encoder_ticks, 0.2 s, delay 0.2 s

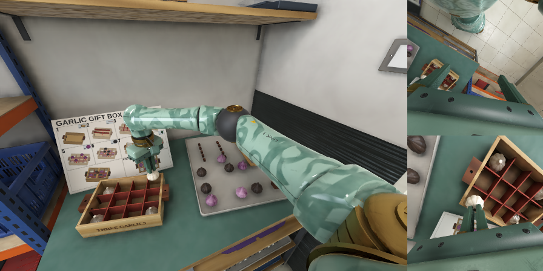R joints 99 25 -94 64 124 -104 58, 617 -185 119, -1 0 -100, -24 97 0, 7. L joints 139 41 -77 117 -96 136 -144, 311 155 417, 0 0 -100, 0 100 0, 110. Torso joints 277. Base. Head -40 32. Camera 160 -58 535, 65 -55 -53, -65 -76 0
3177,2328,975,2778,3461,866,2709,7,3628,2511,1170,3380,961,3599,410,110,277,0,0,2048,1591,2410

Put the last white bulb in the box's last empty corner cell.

3172,2329,975,2779,3455,872,2706,0,3628,2511,1171,3380,962,3599,410,110,277,0,0,2048,1591,2410
